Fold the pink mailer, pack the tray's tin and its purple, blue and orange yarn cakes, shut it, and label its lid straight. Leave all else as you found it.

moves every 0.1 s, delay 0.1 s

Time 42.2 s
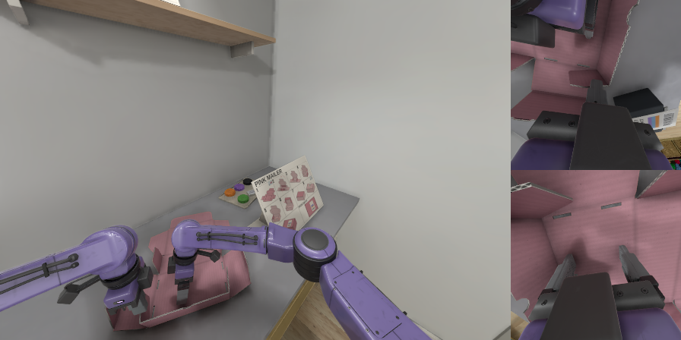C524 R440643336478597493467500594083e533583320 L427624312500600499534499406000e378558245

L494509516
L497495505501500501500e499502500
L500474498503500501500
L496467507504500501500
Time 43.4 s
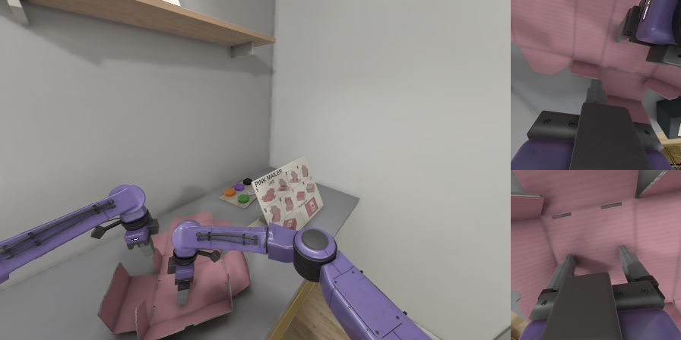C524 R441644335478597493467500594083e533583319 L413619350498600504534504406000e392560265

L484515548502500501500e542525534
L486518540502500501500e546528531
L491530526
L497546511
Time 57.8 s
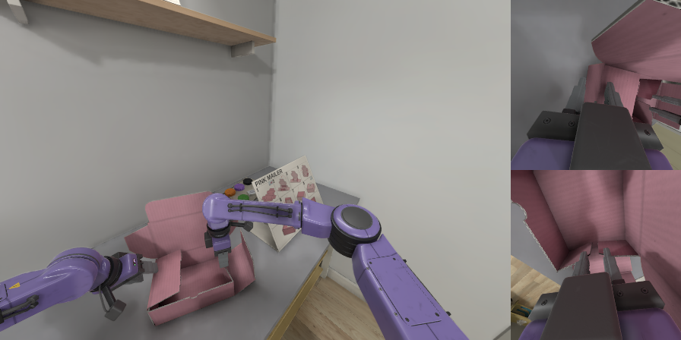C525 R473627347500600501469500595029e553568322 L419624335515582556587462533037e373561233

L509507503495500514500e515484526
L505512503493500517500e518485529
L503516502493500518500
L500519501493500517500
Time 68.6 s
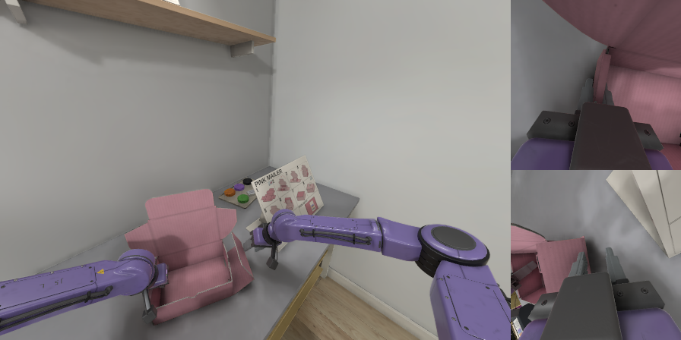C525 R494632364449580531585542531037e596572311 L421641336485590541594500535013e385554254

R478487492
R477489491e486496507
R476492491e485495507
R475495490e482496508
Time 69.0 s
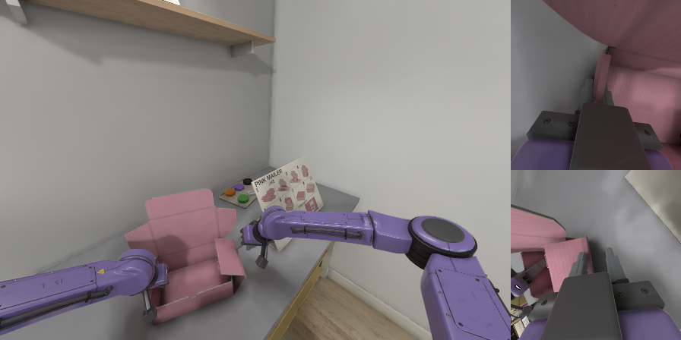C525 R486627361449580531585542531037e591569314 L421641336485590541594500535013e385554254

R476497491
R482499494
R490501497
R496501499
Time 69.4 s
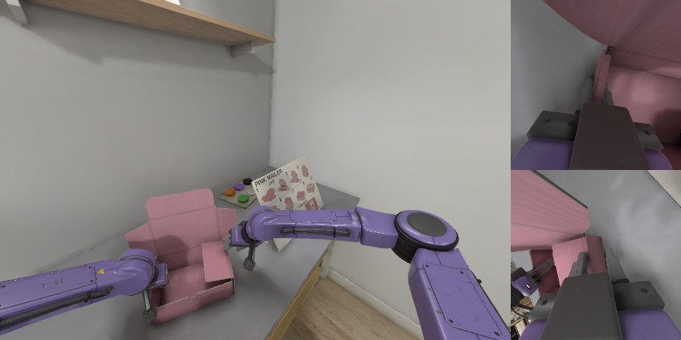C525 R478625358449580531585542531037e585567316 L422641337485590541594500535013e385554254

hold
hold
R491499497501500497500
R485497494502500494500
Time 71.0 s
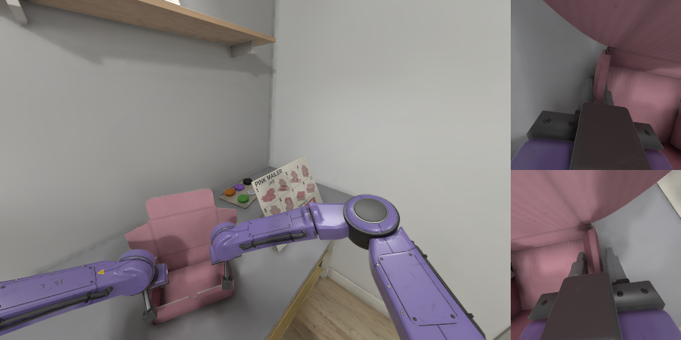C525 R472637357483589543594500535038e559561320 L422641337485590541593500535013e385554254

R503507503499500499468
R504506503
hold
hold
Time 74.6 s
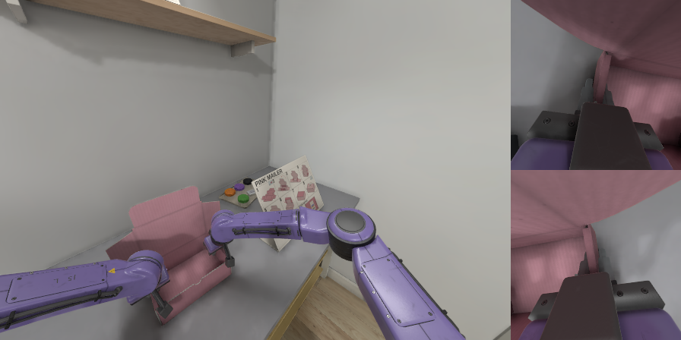C525 R459640369470590532573500569013e553571322 L419640331469589533573500569013e390549256

R469499515501479501500 L502501491500479500500
R468499514501479501500 L503501491500478500500
R468498512501478502500 L505501492500478500500
R470499510500479502500 L506501493500480500500
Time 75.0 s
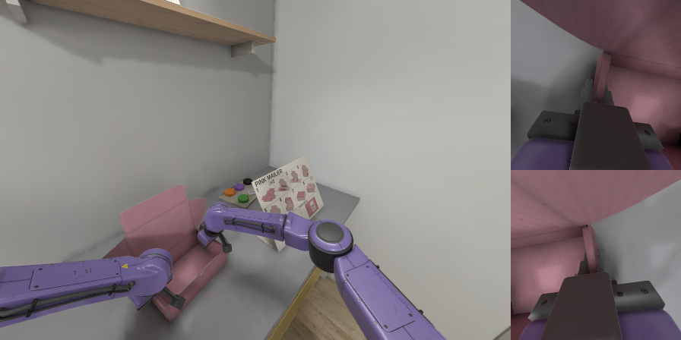C525 R448641374462590523551499586013e543579321 L420641327461589523551500586013e395546260

R478499506500485502500 L504501495500485500500
R488499503500492501510 L503499497500492500515e506499504
R496494501 L505487497500497500500
R501488499500499501516 L511473496500499499522
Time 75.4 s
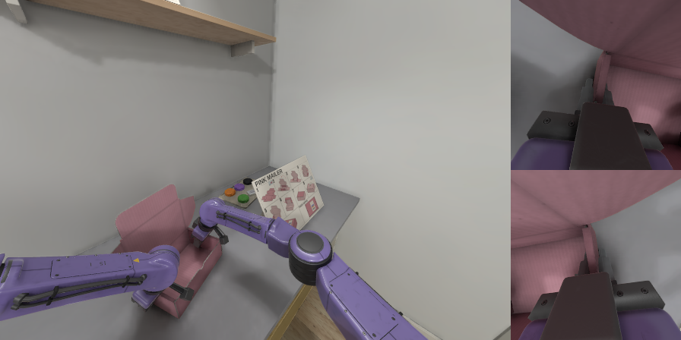C525 R441640376459590516536500593024e531584318 L422640325458589516536500593026e401544263

R507481498 L518460494499500498500e504481487
R511476496500500500503 L523456490499500497505e504480485
R514474495500500499500 L522455485499500496500e500480480
R514474494499500498504 L518457479499501495504e494481473
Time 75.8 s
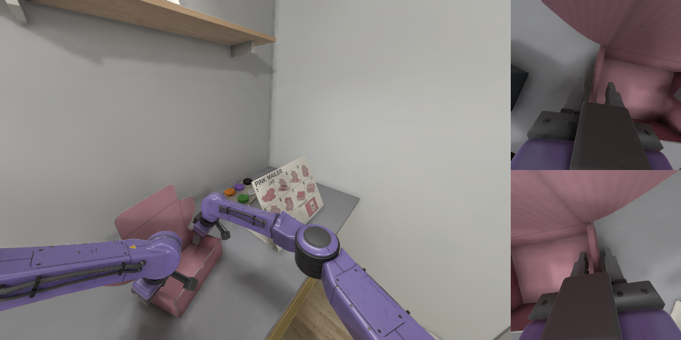C525 R443633376458589516535500594032e534581319 L428626323460590516535499593040e402538258

R515474494499500498500 L507463469500503493500e479487461
R515474494499500498503 L496471460502505490503e465496449
R515474494499500498500 L488476455503505489500e456506440
R513476494499500498500 L486479455502505489500e458515440
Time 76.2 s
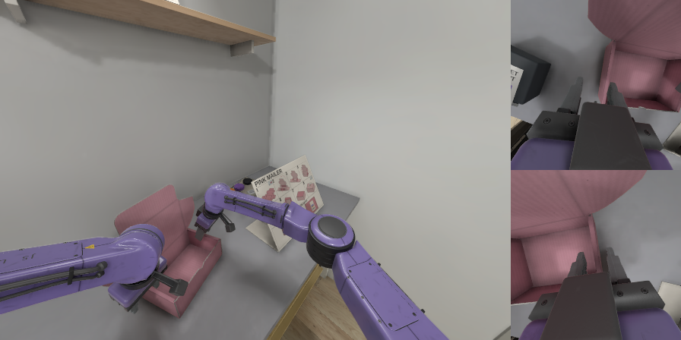C525 R449623373460591515536500593039e541575321 L430612311471594519539494592047e395533244

R509482496 L490486468501504492500
R506491499 L495493482
hold
hold
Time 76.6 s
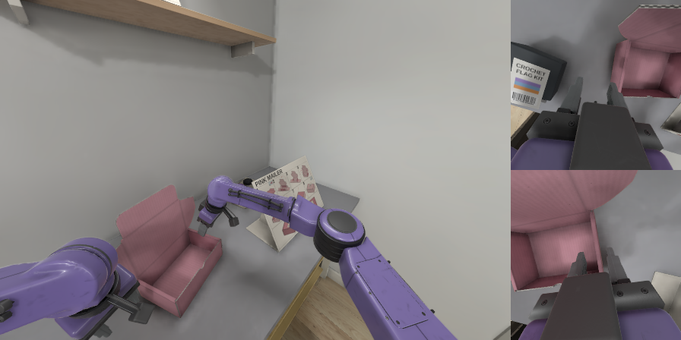C525 R453617372462591515536500593039e546571322 L427608300480595522543488590047e383538227

hold
hold
L500500499
hold
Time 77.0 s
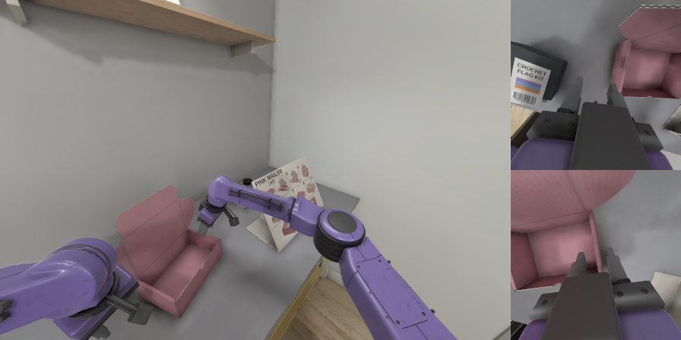C525 R453618372462591515536500593039e546571321 L427608300480596522543489590047e383538227

hold
L500500499
hold
hold
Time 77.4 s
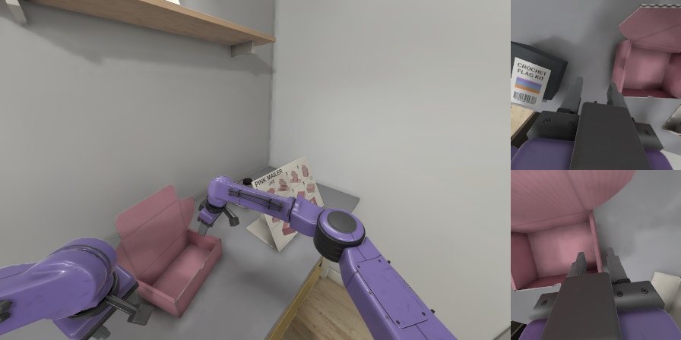C525 R453618372462591515536500593039e546571321 L427608300480596522543489590047e383538227

hold
hold
R518497486499506498500e523494502
R536494472497512497500e546486501
R548492463496517497500e557480498
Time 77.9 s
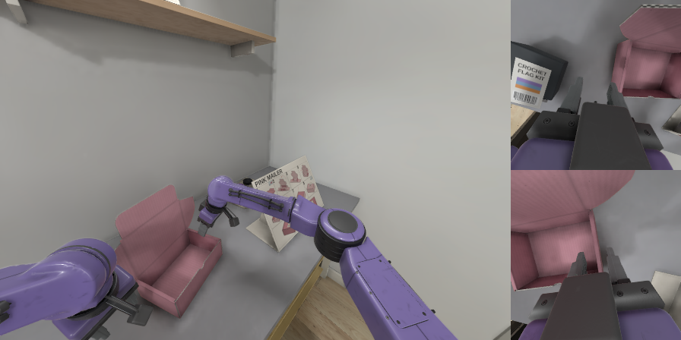C525 R454618371463592515537500593039e548570321 L427608299480596521543489590047e383538226

R550491461496517497500e552479494
R549492460496517496500e548479490
R549493461496517496500e545480487
R549493461495518496500e543482484
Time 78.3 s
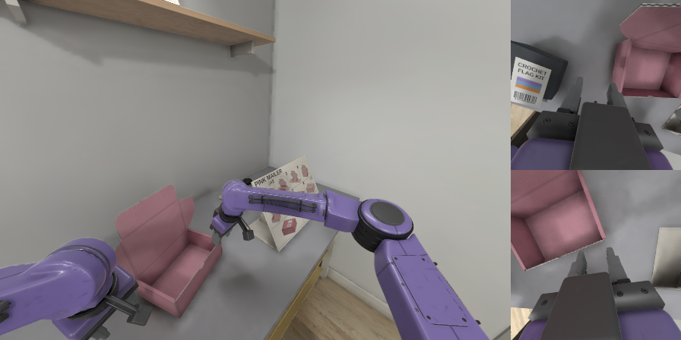C525 R472614357469593519557502582039e568562320 L427607299480596522543489590047e383538227

R550492461495518496500e541484482
R550492461495517496500e539486480
R549492461496517496500e538488478
R549493461496517496500e537490476 L500500500
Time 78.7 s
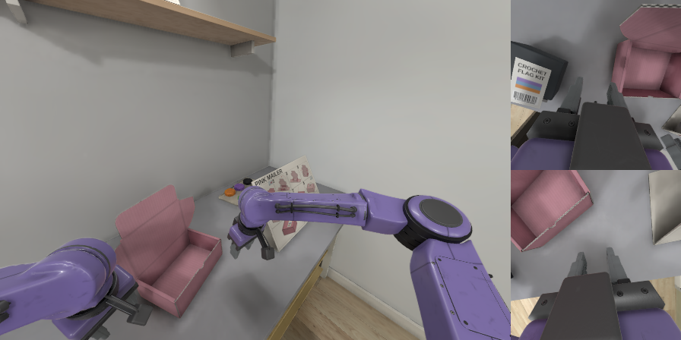C525 R490611343478595520574503567039e584556313 L427608299480596522543489590047e383538226

R549493461495518495500e536493475
R549492462495518496500e535496473
R549492462495518496500e535500471
R549492461496517496500e535504469
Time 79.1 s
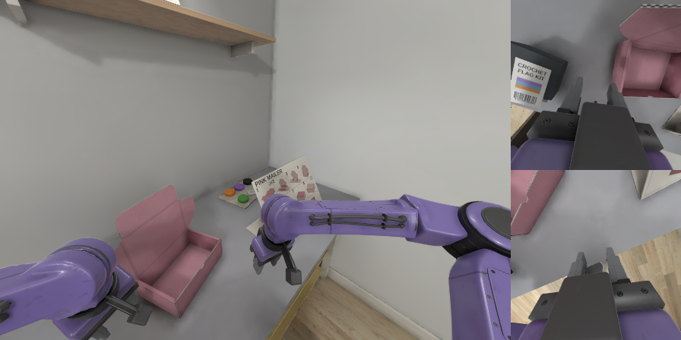C525 R509609328486597519587503549039e599554304 L427608300480596521543489590047e383538227

R546493463496516496500e532508470
R531495475497511497500e521507480
R514498489e508503492
R503500498e500499499
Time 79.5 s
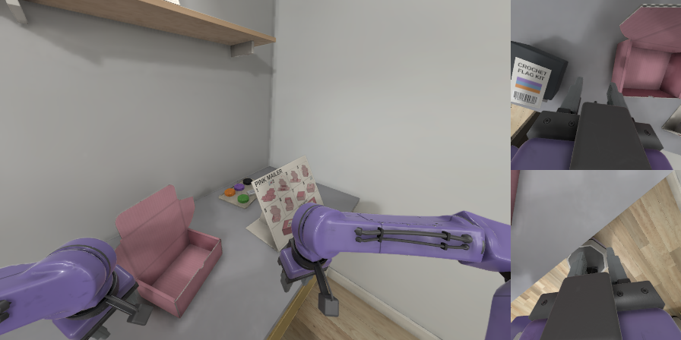C525 R525606316493598518595501530039e611557293 L427607300480596522543489590047e383538227

Re498499501
hold
hold
R501498499 L501498500
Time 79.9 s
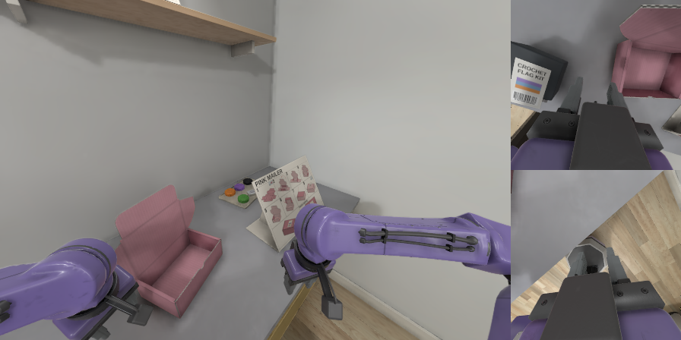C525 R526606315494598517596500529039e612557293 L427608299480596521543489590047e383538226

R500494500e499494500 L500494500e499495499
R500487500e499486501 L500487500e499488499
R500480500e499479501 L500480500e499481499
R500474500e499475500 L500474500e500476499
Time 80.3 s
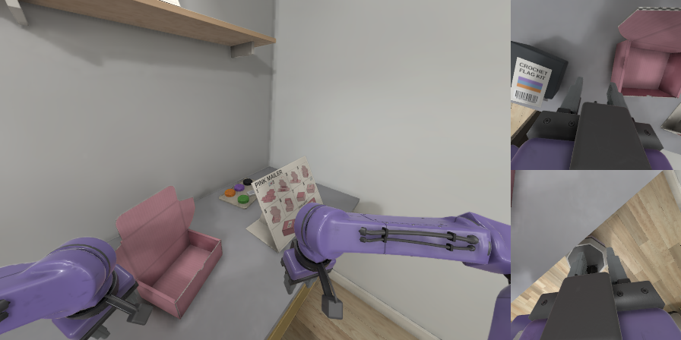C525 R526606315495598517596500529039e612556292 L427607299480596522543489590047e383538226

R500470500e499473500 L500470500e501474497
R500472500e499474500 L500472500e500475498
R500475500e500476500 L500475500e500476499
R500477500e500477501 L500477500e500477500
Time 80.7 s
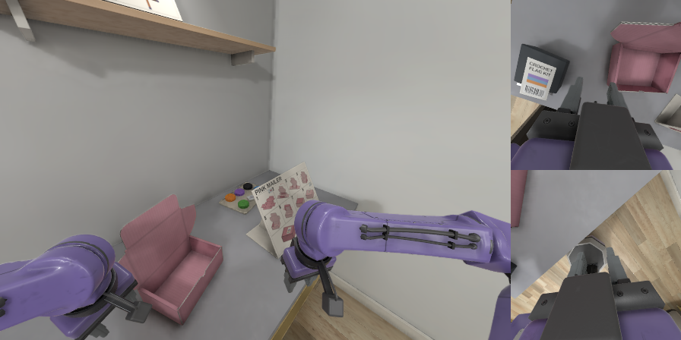C525 R526604315495598517596500529039e611556292 L427606300480596522543488590047e383537226

R500477500e500477501 L500477500e500477499
R500478500e500477501 L500478500e499477500
R501477500e500476500 L500477500e500476499
R500477500e500476500 L500477500e500477499
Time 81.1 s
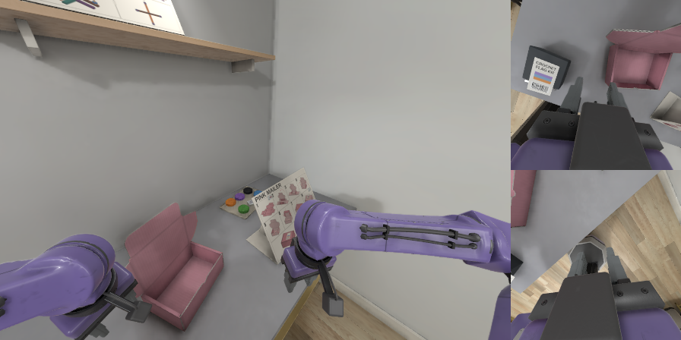C525 R526604315495598517596500529039e611556292 L427606300480596522543489590047e383537226

R500478499e499477500 L500478500e500478499
R500479499e499478501 L500478500e499479500
R500477500e500477501 L500477500e499477499
R500477500e500477501 L500477500e499477500
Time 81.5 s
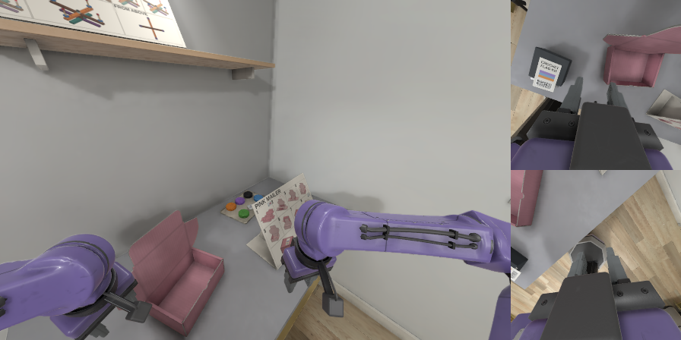C525 R526604315495598517596500529039e611556292 L427606300480596522543489590047e383537226

R500481500e500478501 L500481500e499477501
R500488500e500483502 L500488500e499483501
hold
R500498500 L500499500
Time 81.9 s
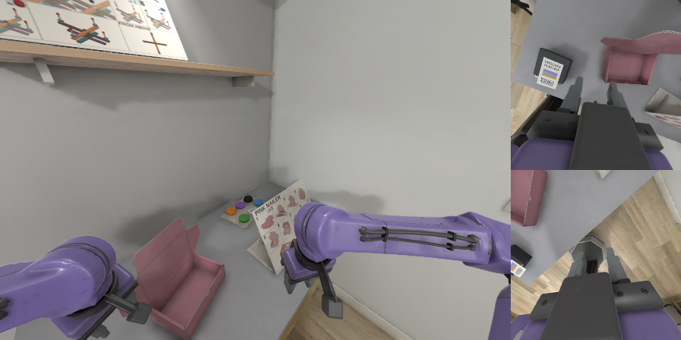C525 R526606315495598517596500529039e611556293 L427607300480596522543489590047e383538227

hold
hold
hold
hold
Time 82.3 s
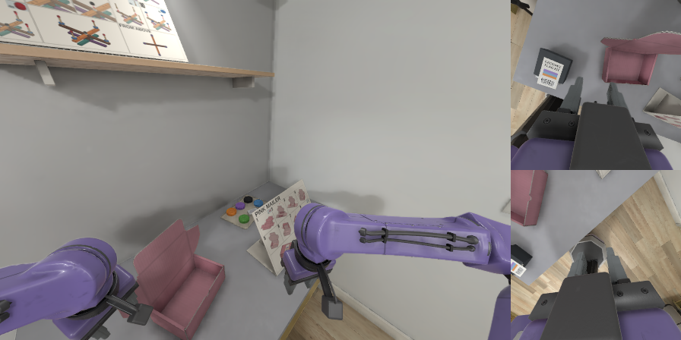C525 R526606315494598517596500529039e612556292 L427607300480596521543489590047e383538227

B497500495
B489500484
B480501466
R503499496 L502498497 B471502446
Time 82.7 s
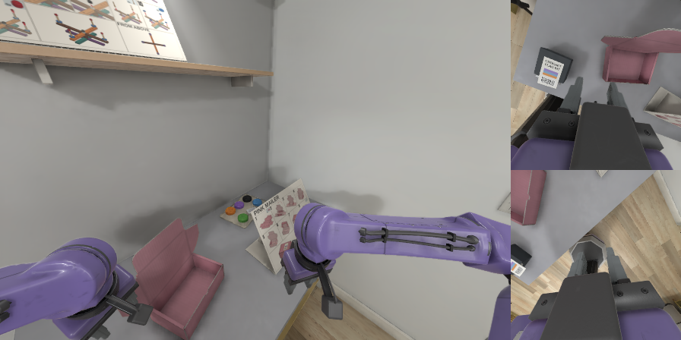C525 R526606314495599516596500529039e611556293 L427608299480596521543489590047e383538225

B463503431
L504498498 B457504423
R502499499500501500500 B453505418
B452505418
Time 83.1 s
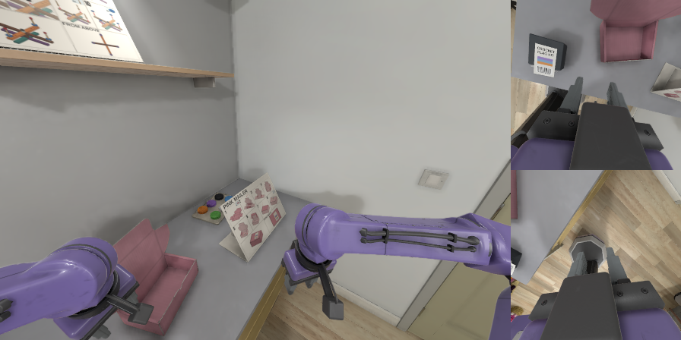C525 R526606315494598516596501529039e608557297 L427607300480596521543489590047e382538225

B453505422
B456505428
B461504437
B469504451
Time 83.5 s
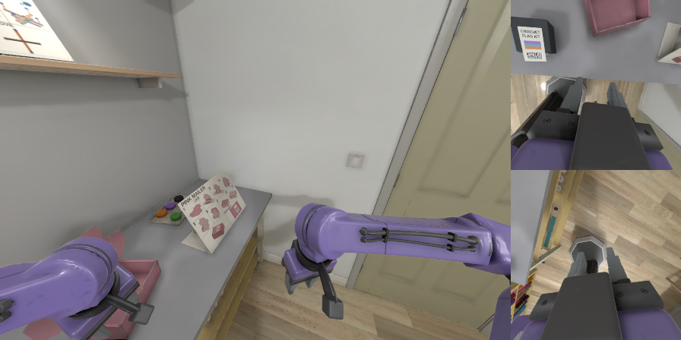C525 R526606315495598517596500529039e609557297 L427607300480596522543489590047e382538226

R498500501 B478503466
R496500502 L497501502 B487503482
R496501503500499499500 B497502496
L497501501 B506502498
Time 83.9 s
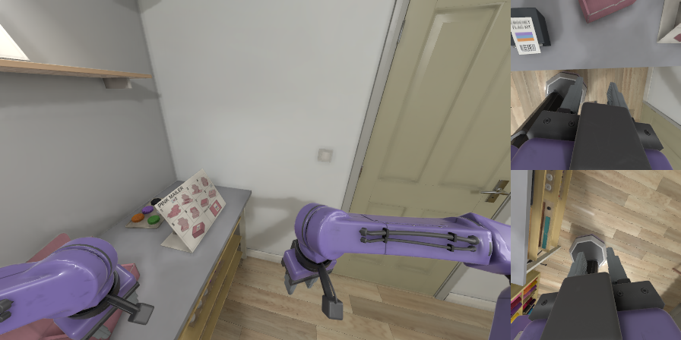C524 R526606315494598517596500529039e611557293 L427607300480595522543489590047e382538228

B514502493
B522502485
B529502477
B536501470
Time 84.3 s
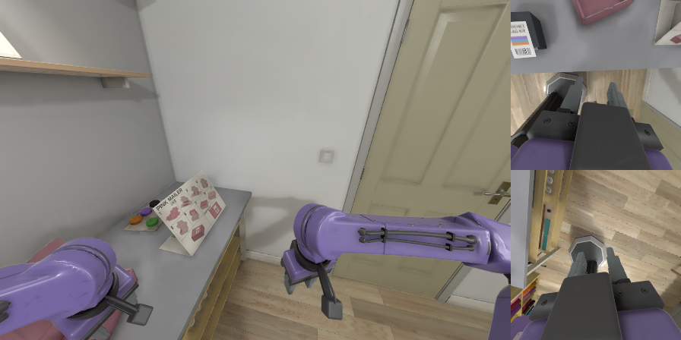C524 R526606315495598517596500529039e611556292 L427607300480596522543488590047e383538225

L500501503 B542500465
R500500501 B549500462
B554499459
B559498455
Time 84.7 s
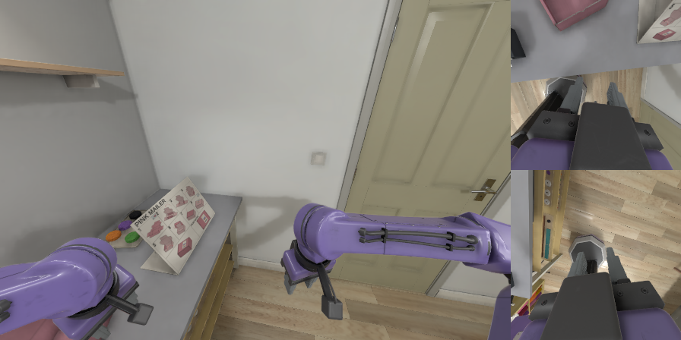C525 R526606315495598517596500529039e611556291 L427607300480596522543488590047e384538223

B564497452
B567497452
B570496451
L501500501 B572496450
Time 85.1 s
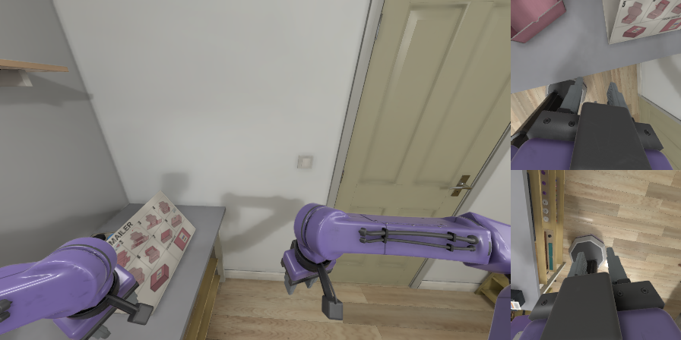C525 R526606315495598517596500529039e611556291 L427607300480596522543489590047e384538221

B573495451
B572495452
B572495454
B571496458
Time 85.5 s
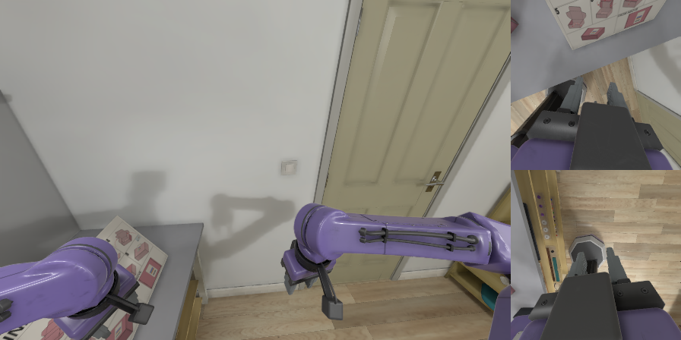C525 R526606315495598517596500529039e612556290 L427607300480596521543489590047e385537221

B568496460
B565496462
B561496464
B557497469
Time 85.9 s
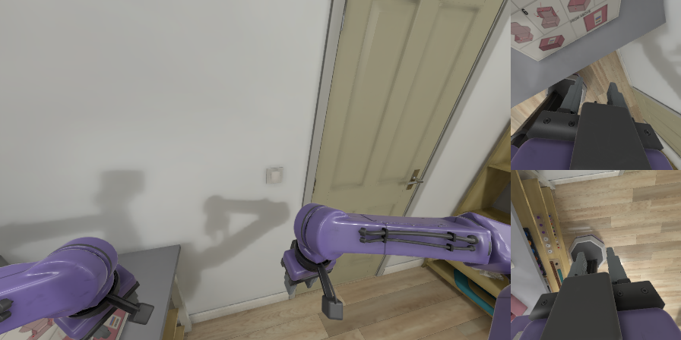C525 R526606315495598517596500529039e612556290 L427607300480596521543489590047e385537222

B551497473
L500499498 B545498476
B539498479
B532498483
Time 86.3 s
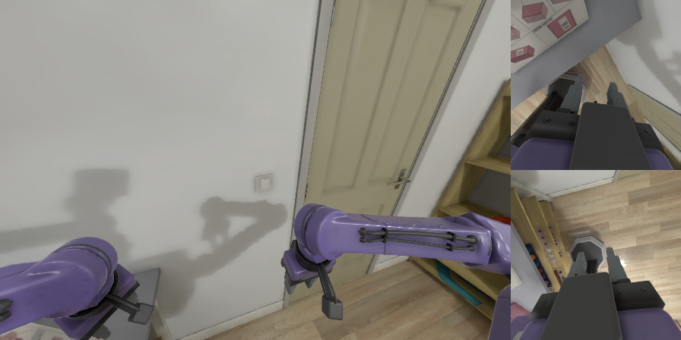C525 R526606315495599516596500529039e612556291 L427607299480596521543489590047e384537223

R500499499 L500499498 B525498487
B517499493
R500499498 B509499498
hold
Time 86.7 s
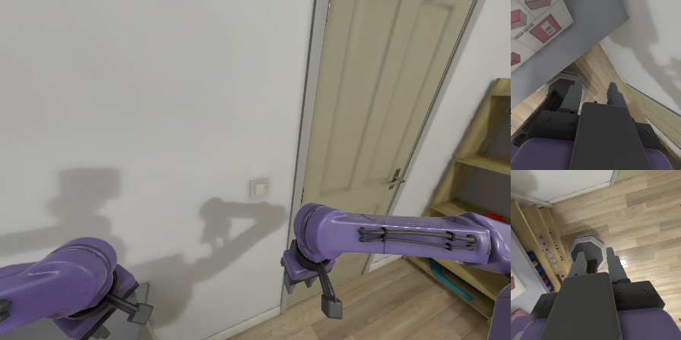C525 R526606315495599516596500529039e611556291 L427607299480596521543489590047e383538225

B500499503
B499499507
B500499513
B500499518
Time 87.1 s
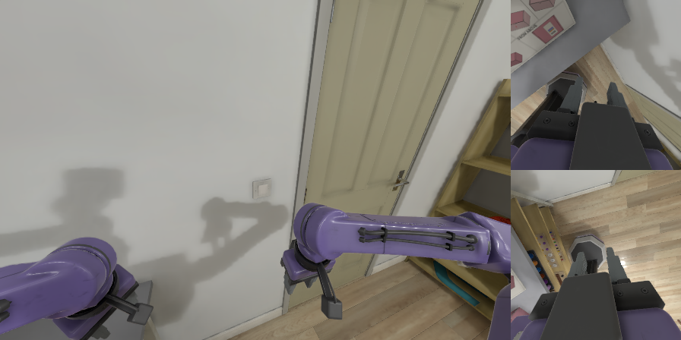C525 R526606315495598517596500529039e611556293 L427607300480596522543489590047e383538228

B500499524
R499500500 L499500499 B500499530
B500499535
B500499540
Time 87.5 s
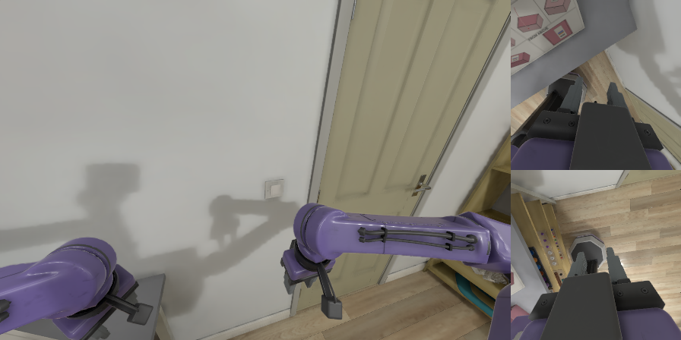C525 R526606315495598517596500529039e612556291 L427607299480596522543489590047e383538228

B500499545
R499500500 B500499549
R499500500 L499500500 B500499554
L499500499 B500499558
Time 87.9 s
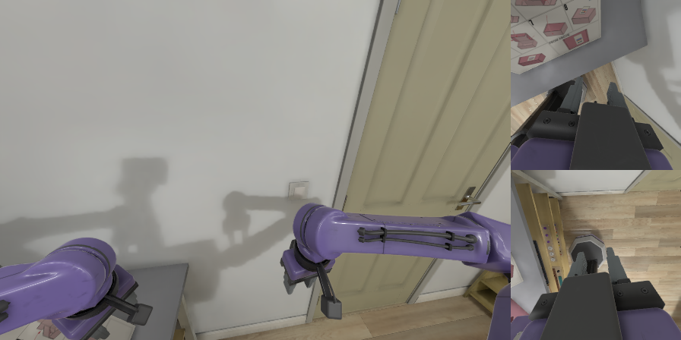C525 R525606315495598517596500529039e612556290 L427607299480596521543489590047e383538229

B501499562
B501499565
B501499569
B500499572
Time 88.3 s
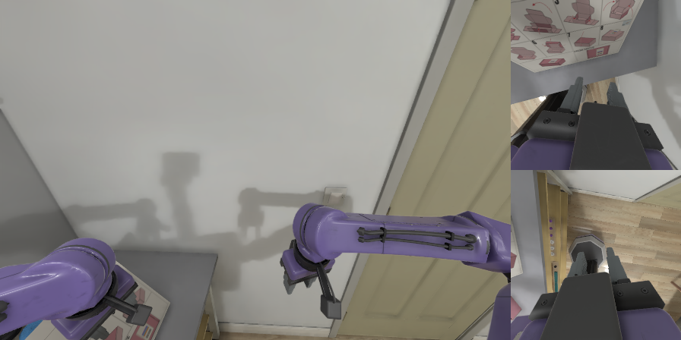C525 R525606315495598517596500529039e613556290 L427607299480596522543489590047e383538229

B500498575
B500498577
B501498579
B501498581
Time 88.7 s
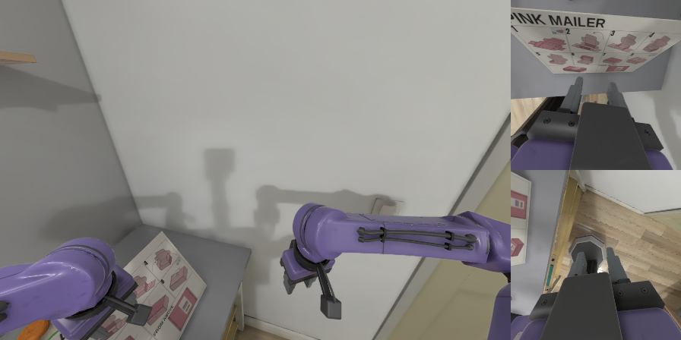C525 R525606315495598517596500529039e613556290 L427607299480596522543489590047e383538230

L500500500 B501498584
R499500500 B501498586
B501498586
B500498587
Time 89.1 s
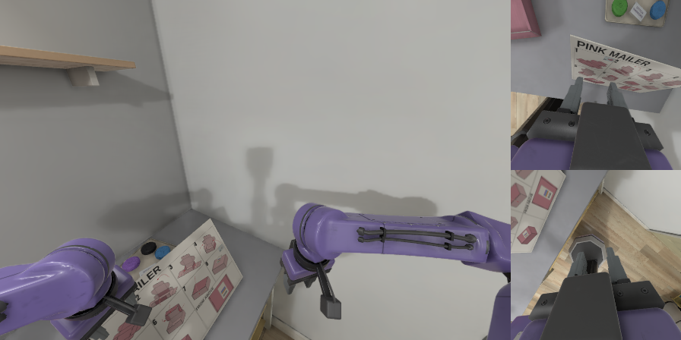C525 R525606315495598517596500529039e613556289 L427607299480596521543489590047e383538230

B500498588
B501498587
B501498586
L500500500 B501498587
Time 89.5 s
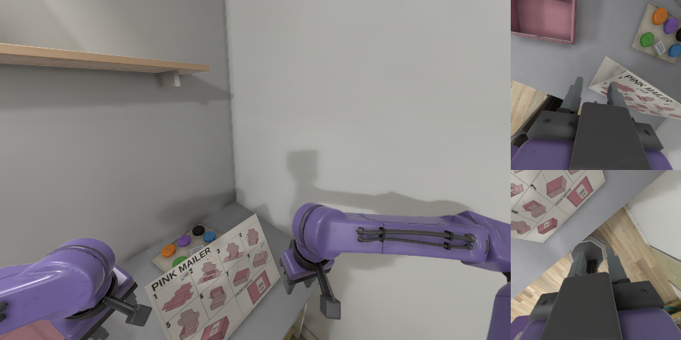C525 R525606315495598517596500529039e613556290 L427607299480596522543489590047e383538230

B502498586
B502498584
B502497584
B502497583
